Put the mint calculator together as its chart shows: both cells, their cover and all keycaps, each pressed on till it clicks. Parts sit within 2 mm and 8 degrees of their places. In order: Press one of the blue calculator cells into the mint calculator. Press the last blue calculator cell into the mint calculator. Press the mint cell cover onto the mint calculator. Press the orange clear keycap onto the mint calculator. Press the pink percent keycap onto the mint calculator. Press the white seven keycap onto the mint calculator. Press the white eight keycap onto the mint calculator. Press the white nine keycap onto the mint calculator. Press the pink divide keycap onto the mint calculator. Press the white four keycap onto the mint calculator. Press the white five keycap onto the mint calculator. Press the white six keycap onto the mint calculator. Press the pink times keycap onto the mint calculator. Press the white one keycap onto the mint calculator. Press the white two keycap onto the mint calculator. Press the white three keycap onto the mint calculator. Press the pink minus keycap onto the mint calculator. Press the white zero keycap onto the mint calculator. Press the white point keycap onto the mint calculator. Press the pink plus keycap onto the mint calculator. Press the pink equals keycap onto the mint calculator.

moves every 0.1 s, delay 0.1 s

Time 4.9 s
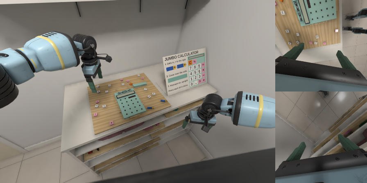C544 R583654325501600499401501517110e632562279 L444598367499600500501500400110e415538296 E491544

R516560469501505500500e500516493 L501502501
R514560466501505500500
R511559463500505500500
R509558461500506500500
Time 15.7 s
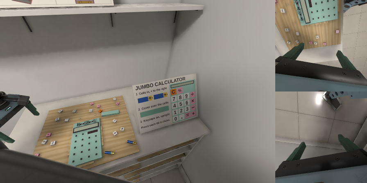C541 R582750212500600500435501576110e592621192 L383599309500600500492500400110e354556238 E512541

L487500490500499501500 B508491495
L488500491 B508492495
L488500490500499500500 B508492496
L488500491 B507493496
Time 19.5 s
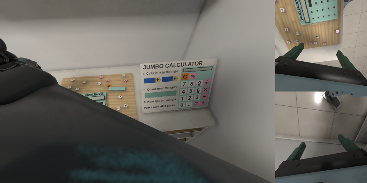C552 R576747196500600500455501589110e579618174 L386596328500600500472500404110e359557258 E526552

L500500500500500500460e499496499
L500500500500500500460e499494499
L501500500500500500460
L501500500500500500460
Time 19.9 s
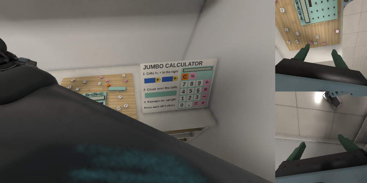C552 R576747196500600499455501589110e579618174 L386596328500600500472500404060e358556258 E526552

L500500500500500500470
hold
hold
L504501499
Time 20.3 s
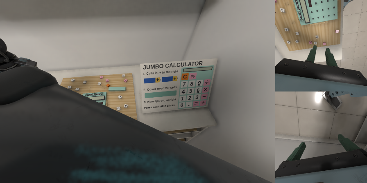C552 R576747196500600500455501589110e579618174 L386596328500600500472500404030e358556257 E526552

L512504497e499495500
L524510494
L536517491
L545523489e500498512
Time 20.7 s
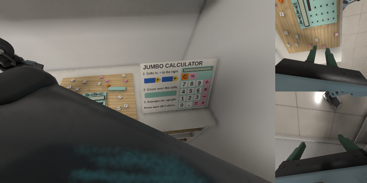C552 R576747196500600500455501589110e580618174 L396600325499600500472500404030e358554259 E526552

L548527487e501499517
L549531487500500499500e502497524
L550535487e504493534
L550536487e506489543
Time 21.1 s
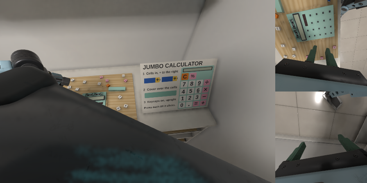C552 R576746196500600500455501589110e580618174 L414611321499600500472500404030e359553266 E526552

L550537486e512485555
L549537486e522486565
L550536485499500499500
L550535485
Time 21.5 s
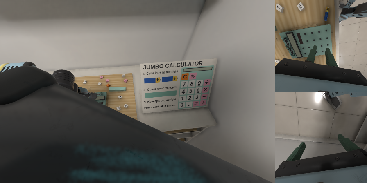C552 R576747196500600499455501589110e580618174 L438630314499600500472500404030e369547297 E526552

L549531485e549512563
L544528486e546520549
L536524488
L525519493
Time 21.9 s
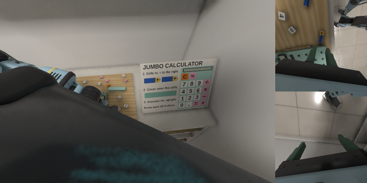C552 R576746196500600499455501589110e579618174 L457642308499600500472500404030e388553320 E526552

L514515496
L506511499
L502506500
L500502500
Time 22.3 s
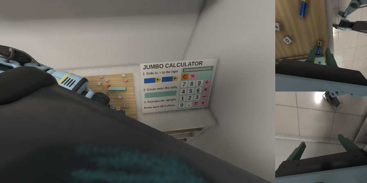C552 R576746196500600499455501589110e580618174 L461647307500600500472500404030e394557323 E526552

hold
hold
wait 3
L500501503500499500500
L501502504
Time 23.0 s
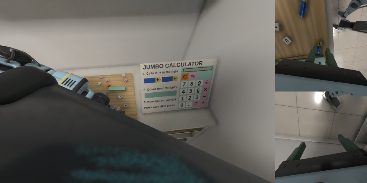C552 R576746196500600500455501589110e579618174 L461647308500600500473500404030e394557323 E526552

L501502504500498500500
L501502503
L500505502
L500509501
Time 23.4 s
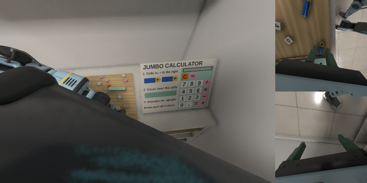C552 R576746196500600500455501589110e579618174 L461648309500600500474500403030e394557324 E526552

L500508500
L500504500500500500470
hold
L500501500
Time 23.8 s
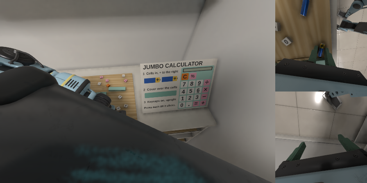C552 R576746196500600500455501589110e579618174 L461651309500600500474500403016e395558324 E526552

hold
L500500500
L499495500
L498489502
L493483509500498500500
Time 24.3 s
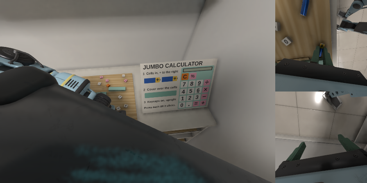C552 R576746196500600499455501589110e579618174 L461649309500600500474500403013e394557323 E526552

L485480518500496500500
L475483530500494500500
L467489539500492500500
L462495544500490500500
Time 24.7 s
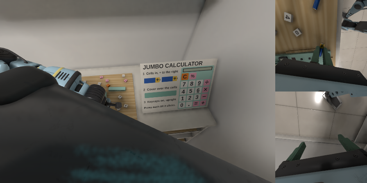C552 R576747196500600500455500589110e579618174 L453642319500600500481500402013e382551315 E526552

L461498546500490500500
L461500546501490500500
L461500546501490500500
L461500545500490501500
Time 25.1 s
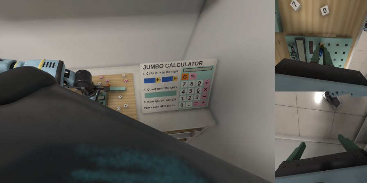C552 R576746196500600500455501589110e579618174 L436641338500600500496500400013e375548307 E526552

L463500543500491501500e499495499
L469501535501493500500
L477502528501494500500
L485505516
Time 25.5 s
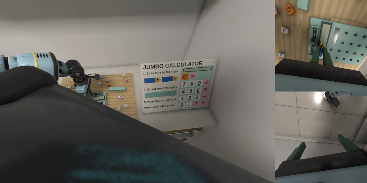C552 R576747196500600500455500589110e580618175 L423641354501600500507500400013e375547307 E526552

L493505509500498501500
L498504503
hold
hold
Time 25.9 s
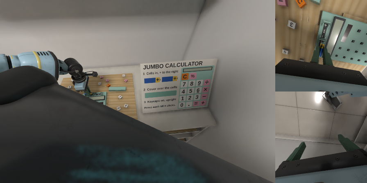C552 R576747196500600500455501589110e579618175 L418643358500600499511499401013e376548308 E526552

hold
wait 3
L501501502
L501503503
L501503503
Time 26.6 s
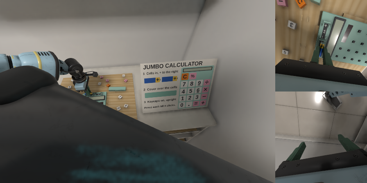C552 R576747196500600500455501589110e580618175 L419644359500600500511500401013e376548309 E526552

L500503501
L500505500
L499507499
L499507500
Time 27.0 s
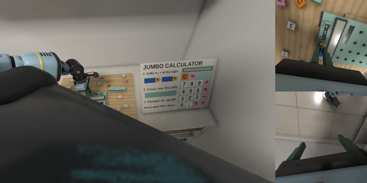C552 R576747196500600500455501589110e580618175 L419645359500600500511500401013e377549310 E526552

L499509500
L499512500
L499512500
L499506500
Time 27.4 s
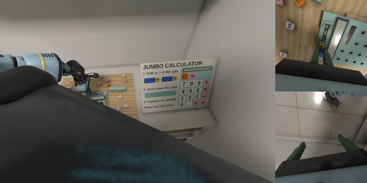C552 R576747196500600500455500589110e579618175 L419647360500600500512500401013e378549311 E526552

L499502500500501500500
L499501500
hold
hold
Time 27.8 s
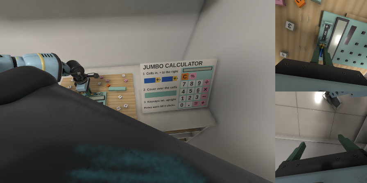C552 R576747196500600500455501589110e579618175 L419647359500600500511500401013e378549310 E526552

L500501500500500500510
L500501500500500500504
L500500500
L500496498
L500490499
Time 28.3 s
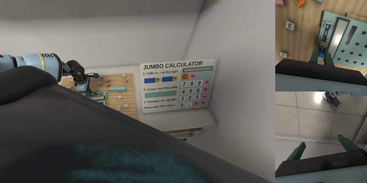C552 R576747196500600499455501589110e580618174 L419647359500600500511500401017e378549310 E526552

L504487498500501500500
L509488496500502500513
L520493489500504500500
L530497481500506500500
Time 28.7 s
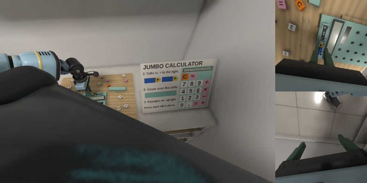C552 R576747196500600500455501589110e580618175 L421642358500600500510500400019e377548309 E526552

L539500476500508500500
L543500475500508500500e513500515
L544500474499509500500e517500518
L544500474499509499500e519501519
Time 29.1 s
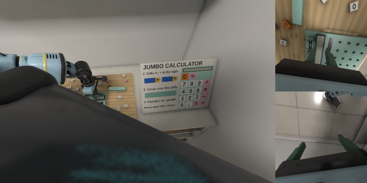C552 R576747196500600500455501589110e580618174 L436642349500600500499500400030e380548313 E526552

L544500473500509499500
L544501472500509500500
L544500474500509500500
L544500474500509500500
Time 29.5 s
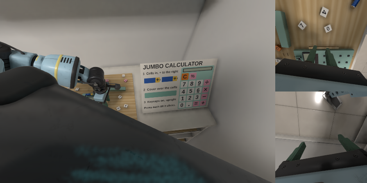C552 R576746196500600500455501589110e580618174 L457641336500600500484500401030e393550324 E526552

L543500474500509500500e536505522
L543500473499509499500e540505521
L543501474499509500500e542507519
L540502475500508500500e542509515
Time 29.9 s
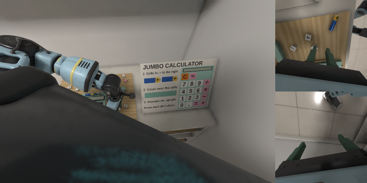C552 R576746196500600499455501589110e580618174 L476641325500600500471500404030e409553332 E526552

L534505480500507500500e537509511
L526508484500505500500e530509507
L516509490500503499500
L508508496500502499500
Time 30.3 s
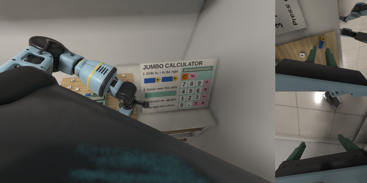C552 R576747196500600500455501589110e579618174 L490644317500600500462500407030e423557336 E526552

L502507498
L500505499
hold
hold
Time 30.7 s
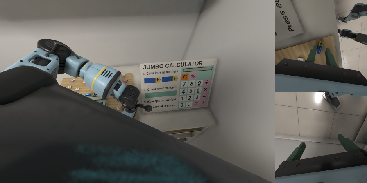C552 R576747196500600500455501589110e580618174 L491647317500600500461500408030e424559336 E526552

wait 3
L500503502
L500507503500501500500
L500509502
L500509501
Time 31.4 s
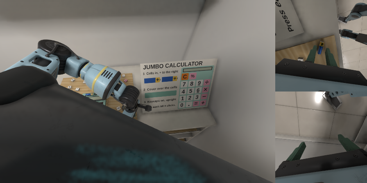C552 R576747196500600500455501589110e579618174 L491648317500600500461500408030e424559336 E526552

L500507500
L500505500
hold
hold
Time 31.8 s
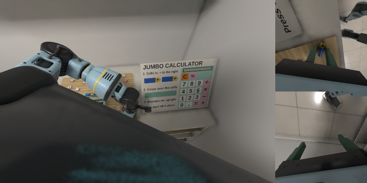C552 R576747196500600500455501589110e579618174 L491651318500600500460500408030e425561336 E526552

L500500500500500500470
hold
hold
hold
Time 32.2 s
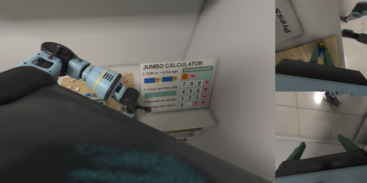C552 R576747196500600500455501589110e579618174 L491651318500600500460500408013e425561336 E526552

L500499500
L500494500
L498489501
L491483506500498500500
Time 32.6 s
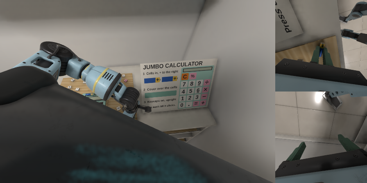C552 R576747196500600500455501589110e579618174 L491650318500600500460500408013e424561336 E526552

L483479513500495500500
L471481522500492500500
L461486528500490500500e458483488
L456493532500489500500e457485484
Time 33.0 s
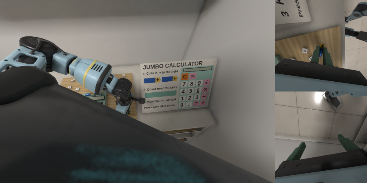C552 R576747196500600500455500589110e579618174 L481642324501600500468500405013e414555334 E526552

L455498534500489501500
L455500535500489501500
L455500534500489500500
L455500534500488500500
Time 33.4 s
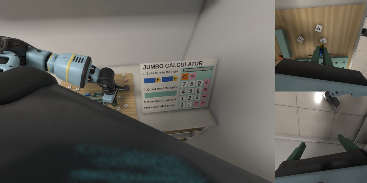C552 R576747196500600500455501589110e579618174 L462641339500600500485500401013e397550326 E526552

L455500534500488500500
L456500533500489500500
L459500531501490500500
L465501526501491501500e491496492
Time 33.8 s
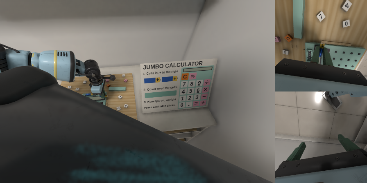C552 R576747196500600500455501589110e580618174 L441641354501600500503500400013e384549317 E526552

L473503520500493501500
L484504513500496500500
L492505506500498500500
L497504502
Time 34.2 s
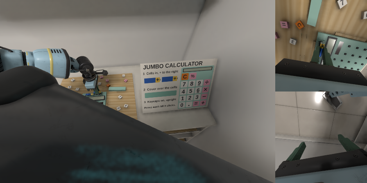C552 R576747196500600499455501589110e579618174 L433642360501600500510500401013e383548316 E526552

hold
L500501500
hold
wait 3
L500502500
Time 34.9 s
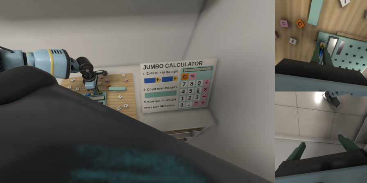C552 R576747196500600500455501589110e579618175 L432643361500600500511500401013e383549316 E526552

L499504500
L499505500
L499506500
L500507500
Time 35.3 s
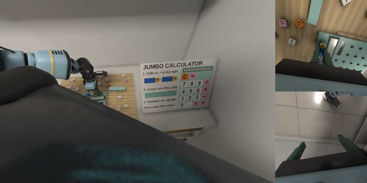C552 R576747196500600500455501589110e580618174 L432645361500600500511500401013e383549316 E526552

L500507500
L499507500
L499509500
L499511499
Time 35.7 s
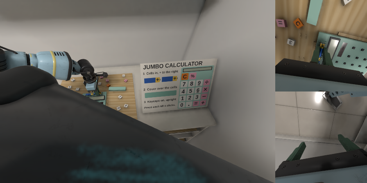C552 R576747196500600500455500589110e579618175 L432647361501600500511500401013e384550317 E526552

L499511499
L499506500
L499503499
L499502499
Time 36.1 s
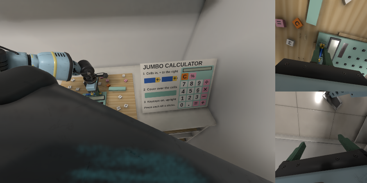C552 R576747196500600499455501589110e579618175 L432648361501600500511500401013e384550317 E526552

hold
hold
L500500500
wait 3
L500500500500500500510
L500500500500500500503
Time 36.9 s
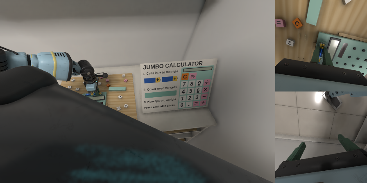C552 R576747196500600500455501589110e579618174 L432648361501600500511500401013e384550317 E526552

hold
L500496498
L500491498
L503487499
